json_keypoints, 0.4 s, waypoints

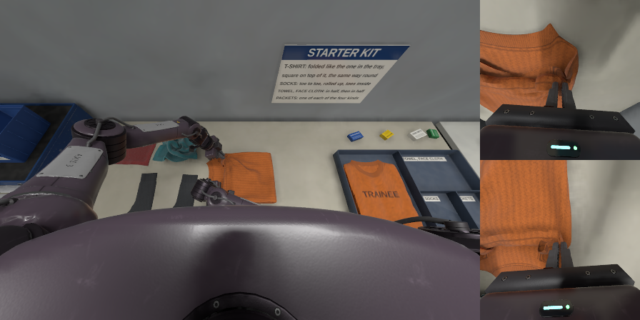R 301 89 44, 10 -21 -97, -99 -2 -10, 4. L 525 95 43, 0 -43 -90, 100 1 0, 7. Base. Head 0 63. Camera 119 2 801, 45 0 -89, 0 -100 0
{"right": {"points": [288.5, 115.1, 160.5, 312.8, 89.7, 45.1, 288.6, 89.2, 42.7]}, "left": {"points": [524.3, 146.4, 151.7, 538.4, 94.7, 43.4, 511.0, 94.4, 43.5]}, "base": [0.0, 0.0, 0.000], "head": [-0.001, 1.100]}

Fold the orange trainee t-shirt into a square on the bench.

{"right": {"points": [286.3, 114.9, 162.8, 311.7, 89.5, 47.5, 285.3, 88.9, 44.9]}, "left": {"points": [526.5, 146.8, 153.8, 540.3, 95.1, 45.6, 513.5, 94.8, 45.6]}, "head": [0.001, 1.099]}
